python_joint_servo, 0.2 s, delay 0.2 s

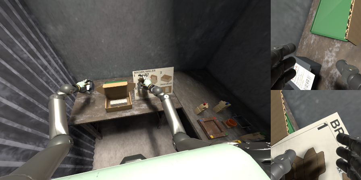R joints 14 6 3 83 -30 -18 38, 747 -161 215, 89 40 -23, 39 -38 84, 64, tips 0 -41 145, 23 40 147, 0 40 146, -23 40 147. L joints 29 12 16 72 -53 -47 46, 759 296 196, 70 -30 -65, -71 -25 -66, 63, tips 0 41 144, 23 -39 147, 0 -40 146, -23 -39 146. Torso joints 921. Base. Camera 134 -12 795, 65 -11 -75, -17 -99 0
right.servo_j([0.248, 0.100, 0.045, 1.453, -0.525, -0.307, 0.671])
right.gripper.move(0.064)
right.move_thumb(0.000, -0.041, 0.145)
right.move_index(0.023, 0.040, 0.147)
right.move_middle(0.000, 0.040, 0.146)
right.move_ring(-0.023, 0.040, 0.147)
left.servo_j([0.514, 0.211, 0.274, 1.253, -0.930, -0.824, 0.803])
left.gripper.move(0.063)
left.move_thumb(0.000, 0.041, 0.144)
left.move_index(0.023, -0.039, 0.147)
left.move_middle(0.000, -0.040, 0.146)
left.move_ring(-0.023, -0.039, 0.146)
torso.move(0.921)
base.move(0.000, 0.000, 0.000)

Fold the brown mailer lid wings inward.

right.servo_j([0.246, 0.095, 0.041, 1.456, -0.516, -0.311, 0.667])
right.gripper.move(0.063)
right.move_thumb(0.000, -0.042, 0.145)
right.move_index(0.023, 0.041, 0.147)
right.move_middle(0.000, 0.040, 0.147)
left.servo_j([0.513, 0.206, 0.268, 1.255, -0.924, -0.822, 0.800])
left.gripper.move(0.064)
left.move_thumb(0.000, 0.042, 0.144)
left.move_index(0.023, -0.040, 0.147)
left.move_ring(-0.023, -0.040, 0.146)
